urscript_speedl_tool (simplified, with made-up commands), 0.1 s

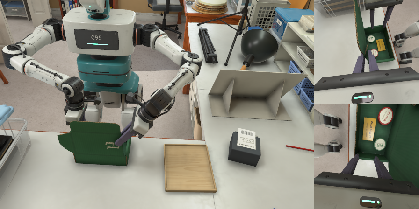R -300 794 765, -4 100 0, -6 0 -100, 59. L -119 718 672, -59 81 2, 5 1 100, 14. Base. Camera 871, 2 62 78, 100 -4 0

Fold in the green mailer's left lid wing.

right: speedl(in_tool([0.000, 0.000, 0.000, 0.00, 0.00, 0.00]), a=5)
right: rq_move(137)
left: speedl(in_tool([-0.016, 0.043, -0.012, 0.00, 0.00, 0.00]), a=5)
left: rq_move(148)
set_base([0.000, 0.000, 0.00])
